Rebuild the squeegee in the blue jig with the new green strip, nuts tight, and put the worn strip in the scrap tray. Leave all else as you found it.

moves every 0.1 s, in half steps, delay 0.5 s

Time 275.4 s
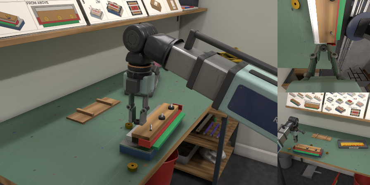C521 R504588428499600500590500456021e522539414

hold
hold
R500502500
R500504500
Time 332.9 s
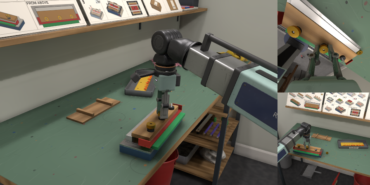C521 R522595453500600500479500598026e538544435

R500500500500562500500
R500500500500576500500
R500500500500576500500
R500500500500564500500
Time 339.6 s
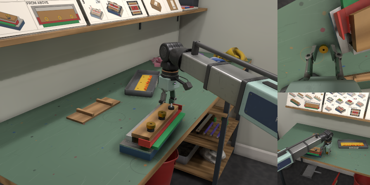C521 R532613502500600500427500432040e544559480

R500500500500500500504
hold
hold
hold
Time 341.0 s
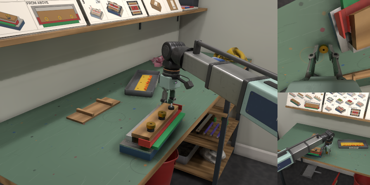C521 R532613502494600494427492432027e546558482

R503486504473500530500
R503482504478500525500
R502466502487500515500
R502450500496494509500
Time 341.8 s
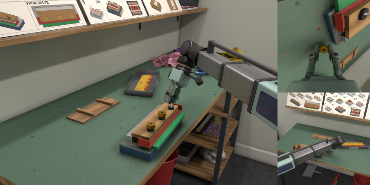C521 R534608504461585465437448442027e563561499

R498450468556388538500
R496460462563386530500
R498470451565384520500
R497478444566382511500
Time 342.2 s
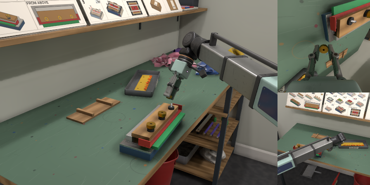C521 R534598503460584463458447426027e564554501

R497486435564378504500
R496494431559376498500
R497500433553374491500
R498502437546372487500
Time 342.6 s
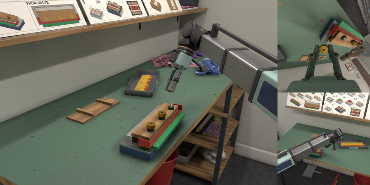C521 R533590499464587466516470406027e562545495

R498504441537378482500
R498508447529388482500
R498514458518410488500
R497516466509434494500
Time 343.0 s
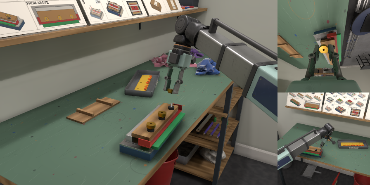C521 R533588487481597483582506444027e555539477

R498512480504462499500
hold
R500502498500496500500
hold
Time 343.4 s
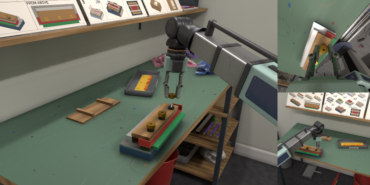C521 R532589477498600498599502512027e547538459

hold
hold
R500502500
R500506498
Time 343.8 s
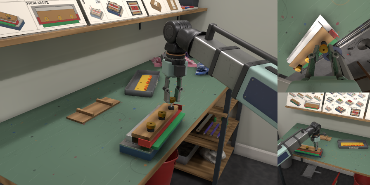C521 R532590473500600500594500534027e545540453

R500508498
R500510500
R500510500
R500510500
R500510500
R500510500
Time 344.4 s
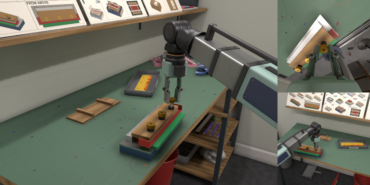C521 R532591473500600500594500534027e545540453

R500508500
hold
hold
R500500500500528500500
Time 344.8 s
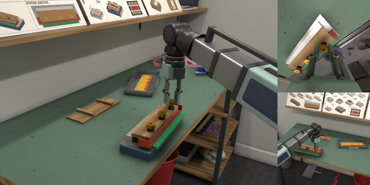C521 R532593473500600500594500534027e545542453

R500500500500562500500
R500500500500600500500
R500500500500626500500
R500500500500640500500
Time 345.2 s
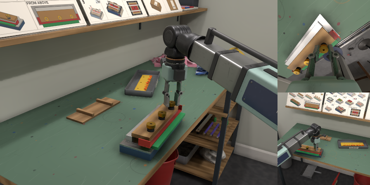C521 R532594473500600500594500534027e545543453

R500500500500646500500
R500500500500648500500
R500500500500648500500
R502500500500648500500
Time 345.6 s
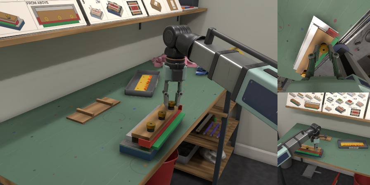C521 R532594473500600500599500513027e545543453

R502500500500648500500
R502500500500650500500
R502500500500650500500
R500500500500650500500
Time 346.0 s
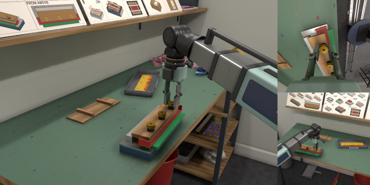C521 R532594473500600500570500428027e545543453

R500500500500648500500
R500500500500648500500
R500500500500648500500
R500500500500648500500
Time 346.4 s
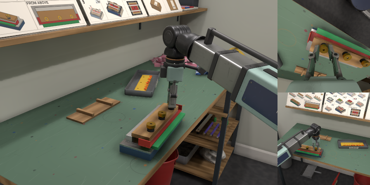C521 R532594473500600500489500401027e545543453

R500500500500650502500
R500500500500650502500
R500500500500650502500
R500500500500648502500
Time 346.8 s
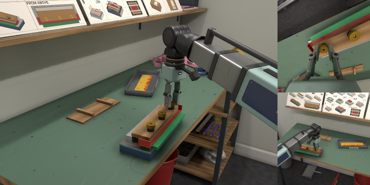C521 R532594473500600500423500436027e545543453

R500500500500648502500
R500500500500648502500
R500500500500648502500
R500500500500650502500
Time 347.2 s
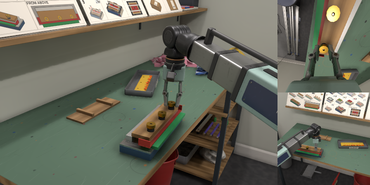C521 R532594473500600500405500530027e545543453

R500500500500646500500
R500500500500630500500
R500500500500606500500
R500500500500568500500
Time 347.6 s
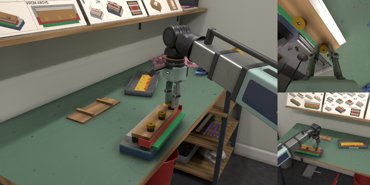C521 R532594473500600500462500593027e545543453

hold
hold
hold
hold
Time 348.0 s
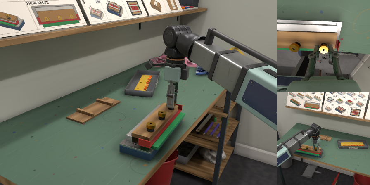C521 R532594473500600500545500589027e546543453

R500500500500452500510
R500500500500402500500
R500500500500364500500
R500500500500354500500
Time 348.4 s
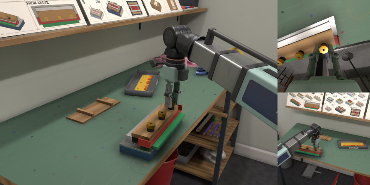C521 R532594473500600500569500572027e546543453

R500500500500350500500
R500500500500350500500
R500500500500350500500
R500500500500350500500
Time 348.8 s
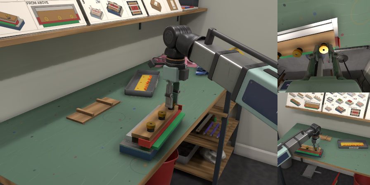C521 R532595473500600500551500586029e546543453

R500500500502350500500
R500500500502350500500
R500500500502350500500
R500500500500350500500
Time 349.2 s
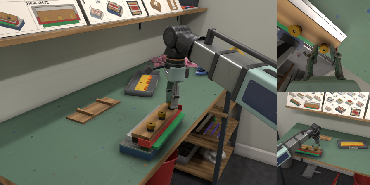C521 R532595473499600500466500594037e546543453

R500500500500350498500
R500500500500350498500
R500500500500350500500
R500500500500350500500
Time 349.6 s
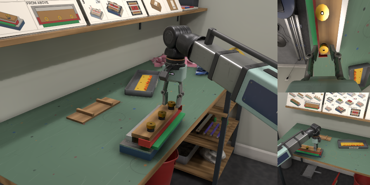C521 R532595473500600500410500543037e546543453

R500500500500350500500
R500500500500350500500
R500500500500350500500
R500500500500350500500
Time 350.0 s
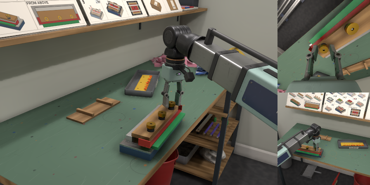C521 R532594473500600500415500447037e545543453

R500500500500350500500
R500500500500358500500
R500500500500398500500
R500500500500454500484
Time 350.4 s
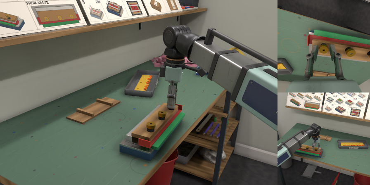C521 R532594473500600500488500401037e545543453

R500500500500530500500
R500500500500594500500
R500500500500632500500
R500500500500646500500
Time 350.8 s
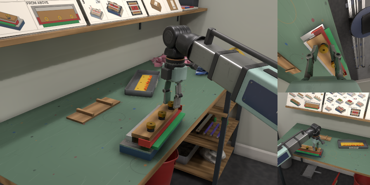C521 R532594473500600500569500427037e545543453

R500500500500648500500
R500500500500650500500
R500500500500650500500
R500500500500650500500
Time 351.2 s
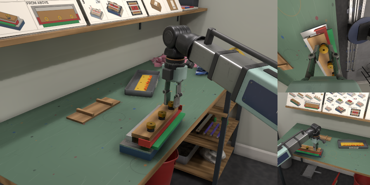C521 R532594473500600500575500434027e545543453

R500500500500650500500
R500500500500650500500
R500500500500652500500
R500500500500652500500
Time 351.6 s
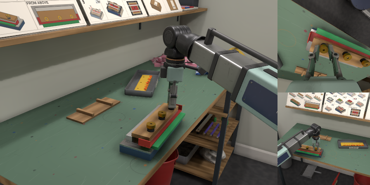C521 R532595473500600500488500401027e545543453

R500500500500650500500
R500500500500650500500
R500500500500650500500
R500500500500650500500
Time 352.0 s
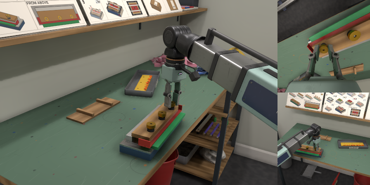C521 R532595473500600500415500447027e545543453

R500500500500650500500
R500500500500650500500
R500500500500650500500
R500500500500650500500
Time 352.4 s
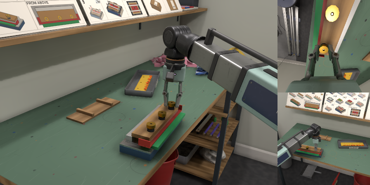C521 R532595473500600500405500533027e545543453

R500500500500650500500
R500500500500642500500
R500500500500602500500
hold
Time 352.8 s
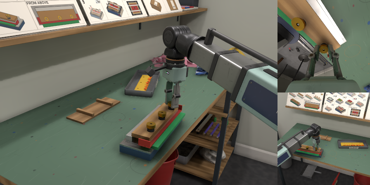C521 R532595473500600500466500594027e545543453

hold
hold
R500500500500502500500
hold
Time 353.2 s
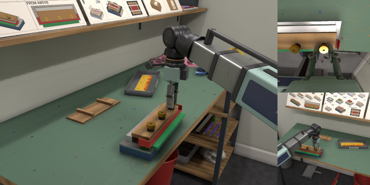C521 R532595473500600500551500586027e545543453

hold
hold
R500500500500450500510
R500500500500400500500
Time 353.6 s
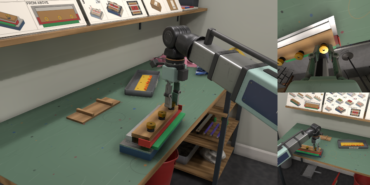C521 R532595473500600500569500572027e545543453

R500500500500364500500
R500498500500354500500
R500500500500352500500
R500500500500350500500
R500500500500350500500
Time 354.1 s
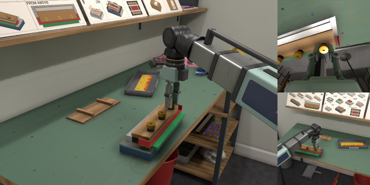C521 R532595473500600500565500576027e545543453

R500500500500350500500
R500500500500350500500
R500500500500350500500
R500500500500350500500
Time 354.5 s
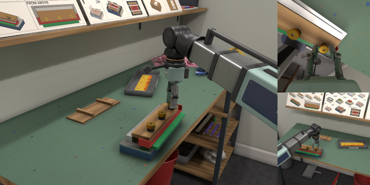C521 R532595473500600500488500599037e545543453

R500500500500350500500
R500500500500350500500
R500500500500350500500
R500500500500350500500
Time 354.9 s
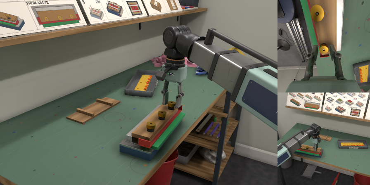C521 R532595473500600500410500543037e545543453

R500500500500350500500
R500500500500350500500
R500500500502350500500
R500500500502350500500
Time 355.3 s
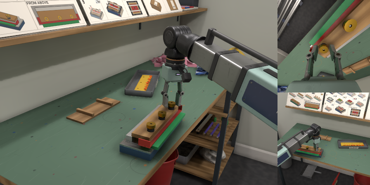C521 R532595473499600500410500457037e546543453

R500500500502350500500
R500500500500350500500
R500500500500358500500
R500500500500398500500
